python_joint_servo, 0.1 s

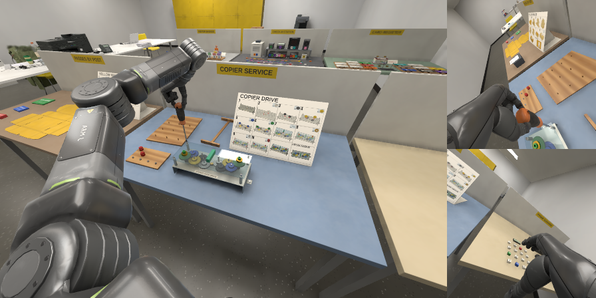R joints -31 63 46 131 58 -53 22, 406 -412 222, 42 2 -91, 91 5 42, 96, tips 15 -12 123, 21 106 124, 4 106 125, -13 107 122, -28 104 102. L joints 112 58 -101 61 60 -112 102, 480 599 291, 0 0 -100, 34 -94 0, 12, tips 15 -26 125, 16 -61 125, 7 -45 62, -11 -43 56, -22 -42 51. Torso joints 290. Base. Head 37 38. Camera 81 51 591, 60 47 -64, 60 -80 -3
right.servo_j([-0.537, 1.103, 0.800, 2.291, 1.005, -0.921, 0.390])
right.gripper.move(0.096)
right.move_thumb(0.015, -0.012, 0.123)
right.move_index(0.021, 0.106, 0.124)
right.move_middle(0.004, 0.106, 0.125)
right.move_ring(-0.013, 0.107, 0.122)
right.move_little(-0.028, 0.104, 0.102)
left.servo_j([1.962, 1.010, -1.768, 1.065, 1.044, -1.947, 1.783])
left.gripper.move(0.012)
left.move_thumb(0.015, -0.026, 0.125)
left.move_index(0.016, -0.061, 0.125)
left.move_middle(0.007, -0.045, 0.062)
left.move_ring(-0.011, -0.043, 0.056)
left.move_little(-0.022, -0.042, 0.051)
torso.move(0.290)
base.move(0.000, 0.000, 0.000)
head.move(0.645, 0.662)

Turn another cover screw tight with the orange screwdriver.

right.servo_j([-0.538, 1.103, 0.800, 2.292, 1.005, -0.921, 0.390])
left.servo_j([2.001, 1.156, -1.767, 1.282, 1.021, -1.754, 1.488])
left.gripper.move(0.000)
left.move_thumb(0.016, -0.036, 0.122)
left.move_index(0.018, -0.050, 0.122)
left.move_ring(-0.011, -0.043, 0.055)
